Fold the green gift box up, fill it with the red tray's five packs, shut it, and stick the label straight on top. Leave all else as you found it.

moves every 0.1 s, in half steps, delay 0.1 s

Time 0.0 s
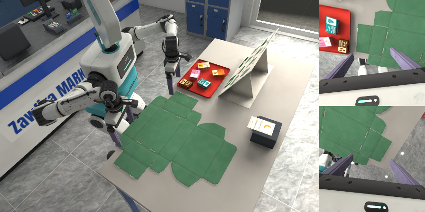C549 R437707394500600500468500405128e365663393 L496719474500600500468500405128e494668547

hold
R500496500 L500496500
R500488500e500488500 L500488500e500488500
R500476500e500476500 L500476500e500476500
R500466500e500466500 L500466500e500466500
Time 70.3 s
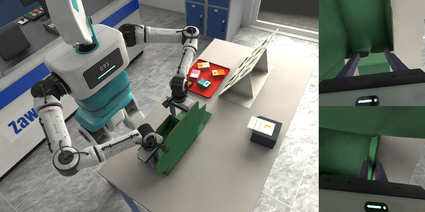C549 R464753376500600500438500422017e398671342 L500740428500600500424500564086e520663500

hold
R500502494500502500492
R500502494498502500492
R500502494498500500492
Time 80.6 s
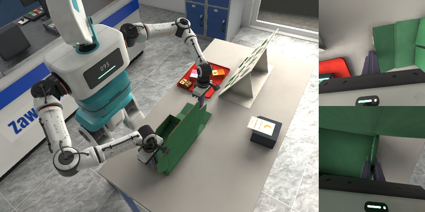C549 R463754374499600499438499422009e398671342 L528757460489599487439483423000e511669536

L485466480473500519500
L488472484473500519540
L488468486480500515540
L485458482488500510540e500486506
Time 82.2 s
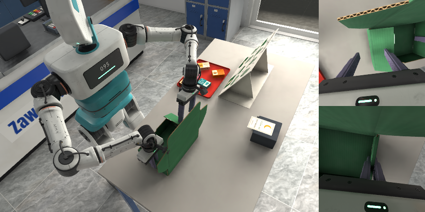C549 R463754375500600499437499422009e398671342 L505735426487598484439479424085e518669512

L487544476502500496500
L485538476506498494475
L486536484508498492500
L492534492510500490466
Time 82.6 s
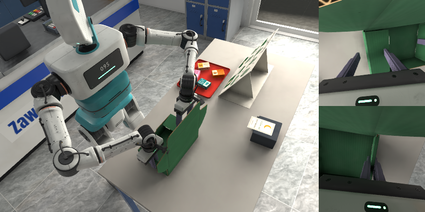C549 R463754375500600499437499422009e398671342 L502744421490599488439484423062e518672504

L500532500512500490500
L504532506510500492492
L506530510508500492493
L504528512508500494490
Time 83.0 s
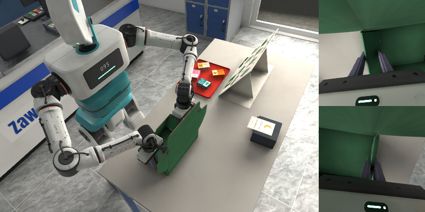C549 R463754375500600499438499422009e398671342 L502750422497600495438494422042e518674499

L504520512508500494492
L504514512506500494472
L510508510504500496500
L514502508
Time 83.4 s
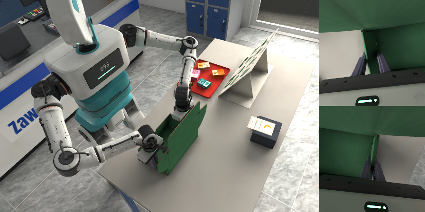C549 R463754375500600499438499422009e398671342 L503753424500600500438500422032e517675498

hold
R498500498
hold
L504498500502500500492
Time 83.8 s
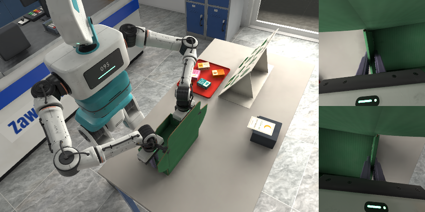C549 R464754375500600500438500422009e398671342 L504753425500600500438500422016e517675498

L504498500500500500492
L502498500500500498494
L502500500500498498494
hold
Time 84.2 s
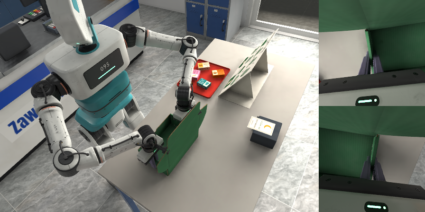C549 R463754375500600500438500422009e398671342 L504753425500600500438500422008e517675499

hold
L500496500
L500494500
L500494498
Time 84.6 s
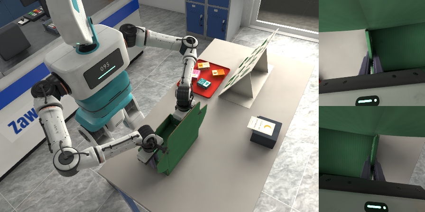C549 R463754375500600500438500422009e398671342 L504753425500600500438500422008e517675498

hold
hold
hold
R498502502500498500515
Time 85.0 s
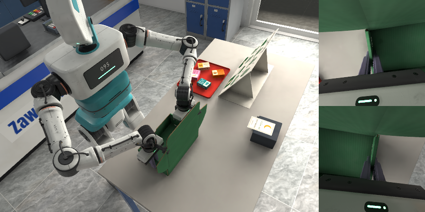C549 R463754375500600500438500422009e398671342 L504753425500600501438501422008e517675498

hold
R500500500
R500500500
hold
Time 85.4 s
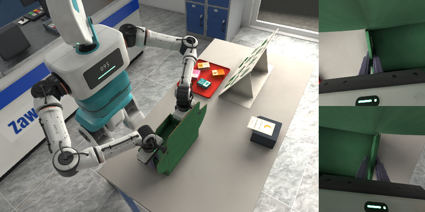C549 R463754375500600500438500422024e397671342 L504753425501600500438501422008e517675498

hold
R500494500
R500482500
R500460500
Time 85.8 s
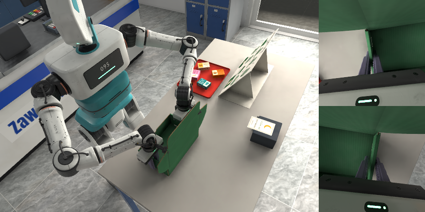C549 R463753375500600500438500421024e398671342 L504753425500600500438500421008e517675498

R500434500
R500424500
R500430500
R500450500
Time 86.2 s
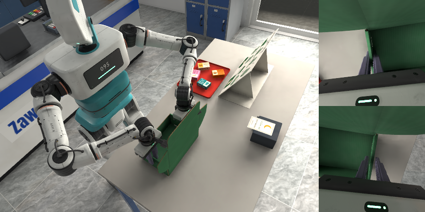C549 R463738375500600500438500421024e397664340 L504753425500600500438500421008e517675498

Re502480498
R500496500
R500500500
R500500500500500500476
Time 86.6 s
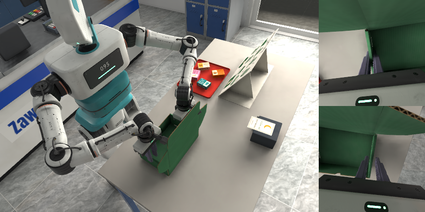C549 R463735375500600500438500421024e397662340 L504753425500600500438501421008e517675498

hold
hold
hold
hold
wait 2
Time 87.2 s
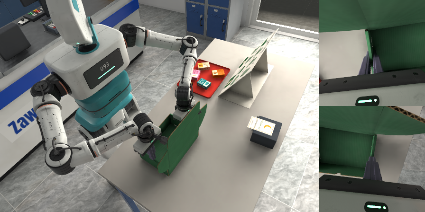C549 R463735375500600500438500421000e397662340 L504753425500600500438501421008e517675498

hold
R500502500
R500504500
R500512500
R500524500
R500530500
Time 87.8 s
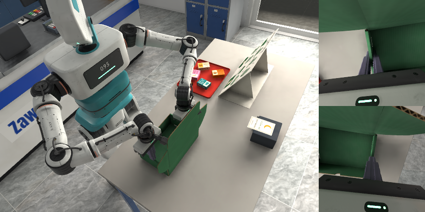C549 R463737375500600500438500421000e397663340 L504753425500600500438501421008e517675498

R500526500
R498524500
R498528498
hold
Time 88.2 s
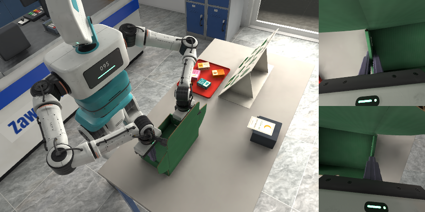C549 R464739375500600500438500421000e397664340 L504753425501600501438502421008e517675497

hold
R498506498
R498486498
R498468500
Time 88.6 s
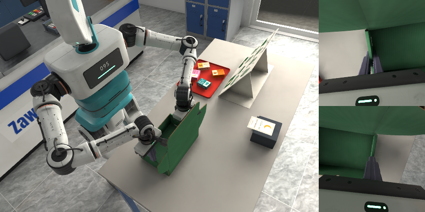C549 R463739375500600500438500421000e397664340 L504753425501600501438501421008e517675498

R502458508500498498500
R519472539502484484500
R538490573505468470500
R546498587503462462500
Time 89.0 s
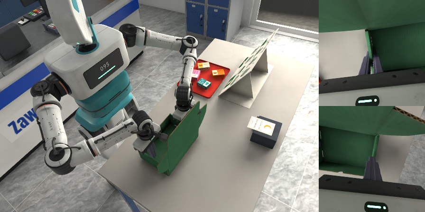C549 R466732380508600501445505417000e397663340 L504753425500600500438501421008e517675498

R547498591501460460500e508516506
R547500591499462460500e512518508
R545500591497462460500e516524512
R545500591495464460500e520530517
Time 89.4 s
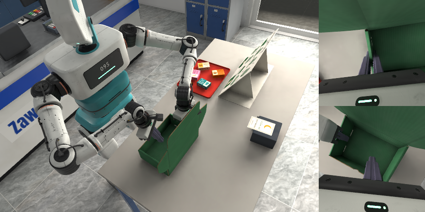C549 R476732400535593508475517405000e400667342 L504753425500600500438500421008e517675498

R547498589491464458500e525532523
R545500591489466458500e529536527 L502502502502500498500
R545500591487468456500e531542533 L502504504504500498500
R547498589485470456500 L500502502504500496500
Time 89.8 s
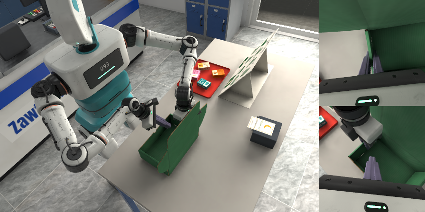C549 R486732420559579514507513401000e407675348 L504753425501600502438502421008e517675497

R544500583483474460500 L500502504506500494500
R526514553489484474500 L502504504508500494500
R508526516 L502506504508500494508
R500530496
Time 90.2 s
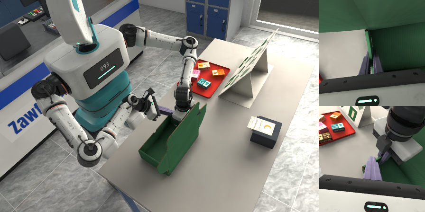C549 R493734435574565518524500403000e411683355 L504753425502600502438503421008e517675497

R500522494
R498520496
L502498500508502494508
hold
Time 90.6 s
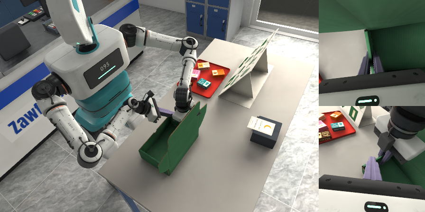C549 R494736435575563519524500403000e410685355 L505754426503600504438505421011e517675496

L500496500504500496508
hold
hold
R494516490 L500500500
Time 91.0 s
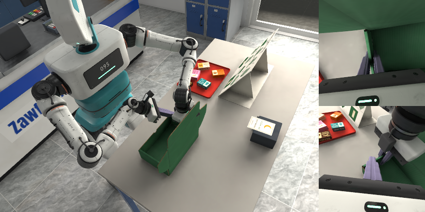C549 R493736435575563519524500403000e410685355 L505754426504600505438507421012e517675495

R492518486e494498494 L500504500
R490520486e492498492 L500506500
R488524484e490500494 L502510502
R489526482 L504514504
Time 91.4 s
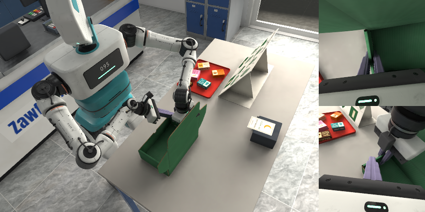C549 R493736434576562520525500403000e408685354 L504754426504600505438506422011e517675495

R489526482 L504516504
L504518504
R492522486 L504518506
hold
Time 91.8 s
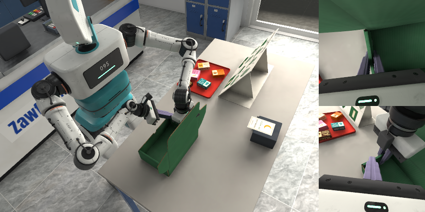C549 R492737433576562520525501403000e407685353 L504755425504600504438506421012e517676495

hold
hold
R496512492 L504514506506500498490
R498500494 L504512506
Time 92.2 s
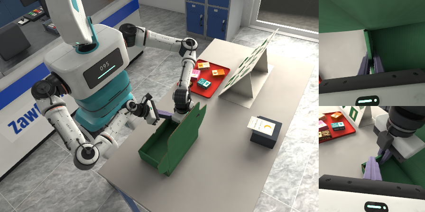C549 R492737433576562520525501403000e407685354 L504755425504600504438506422012e517676495

R498482492 L502504504500500502500
R492464486 L502496502496500506500
R475448465e479460465 L500494502498500504495
R459446449e457452451
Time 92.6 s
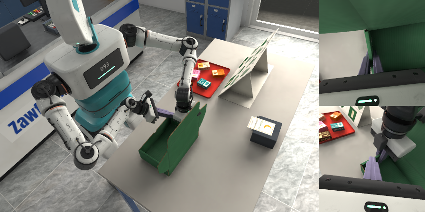C549 R490730430574564518524500403000e406680350 L504755426500600501438501421008e517676498

R469466459e465466465
Re486488488
L502500502500500500500
hold
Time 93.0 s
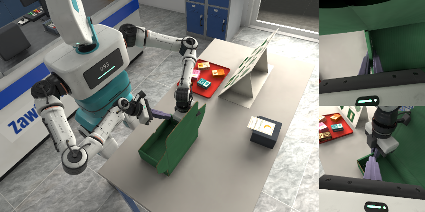C549 R486725425574564518524500403000e402675346 L504754425501600501438502421008e517676498

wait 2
R500500500
R496500496500500500540
R485500482498502508500
R469502465496504516500
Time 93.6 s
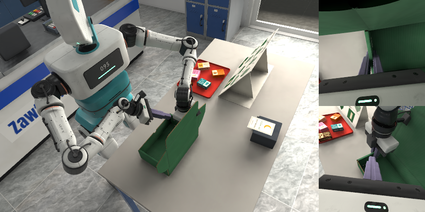C549 R485725424574564518524500403000e402675345 L504754425501600501438502421009e517676498

R463500457495504518500
R463500455495504520500e483456481
R463502457493506520500e486458484
R463502457493506520500e484462486
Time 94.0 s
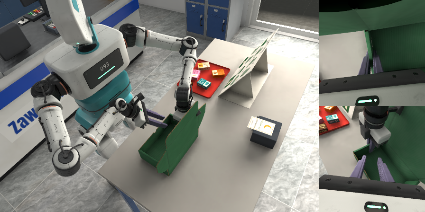C549 R477725415565575513520499402040e397666340 L504754425501600501438502421009e517676498

R461502457493504520500e480462485
R461502457493504520500
R463502457493506520500
R463502457493506520500
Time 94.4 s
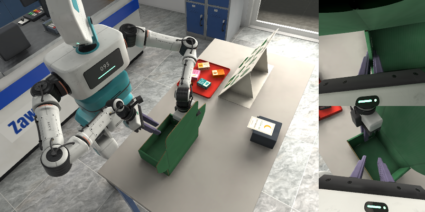C549 R469726405553584507517497401040e392659337 L504754425501600501438502421009e517676498

R463502457493506520500
R463500457493506520500
R461500455493506520500
R461502455493504520500
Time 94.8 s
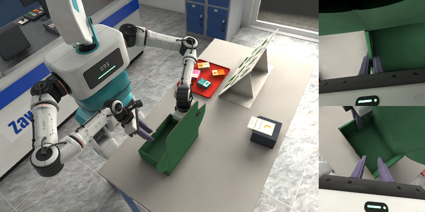C549 R461726396541591501513495401040e387654336 L504754425501600501438502421009e517676498

R463502457493504520500e484476496 Le500500500
R463502457493506520500
R463502457493506520500
R461502457493506520500
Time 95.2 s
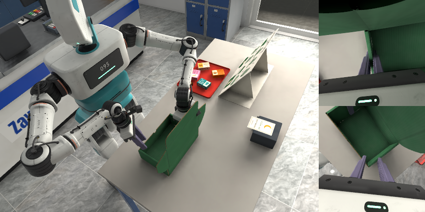C549 R452726386527596495510492401040e383650335 L504754425501600501438502421009e517676498

R461502455491506518500
R465502459491504518500 L500500504
R479500475496502512500 L501498520500496500500
L505498540500490500500
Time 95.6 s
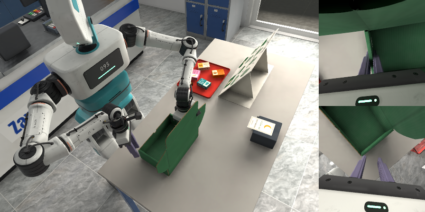C549 R445727378515598490508488401040e381648334 L504754426501600501438502421009e517676498

L506498564502482500500e504486560
L506498580502480500500
R500500500 L506500572502482500500
L503504550500486502500
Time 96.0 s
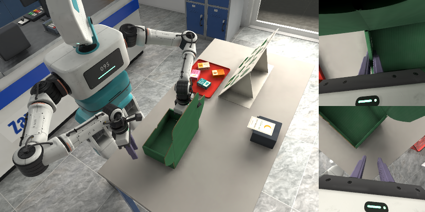C549 R444727377513599489508488401040e381648334 L506754441501600501449502414009e517673514

L501504526
L502500508502498500500
hold
L500500500
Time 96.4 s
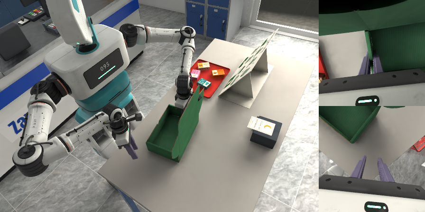C549 R444727377513598489508488401040e381648334 L506754445501600502453502412008e517673517

hold
L500500500500500500515
L500500500
hold
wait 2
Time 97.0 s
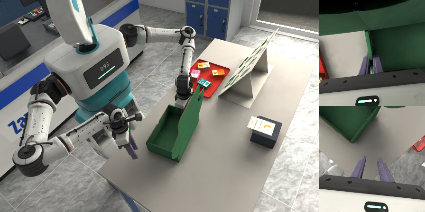C549 R444727377513598489508488401040e381648334 L506754445501600501453502412017e516673518

hold
L500494500
L500484500
L500462500
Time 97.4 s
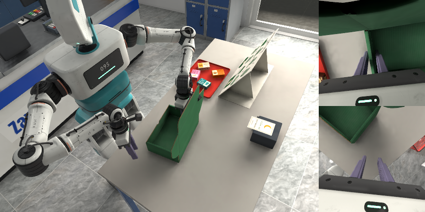C549 R444727377513598489508488401040e381648334 L506753445501600502453502412023e517672518

L500434500
L500424500
L500430500
L500450500
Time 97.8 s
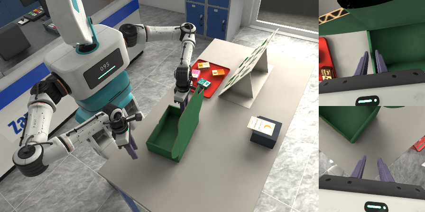C549 R444727377513598489508488401040e381648334 L506738445501600501453502412023e518667519

L500478500
hold
hold
L500500500500500500476
hold
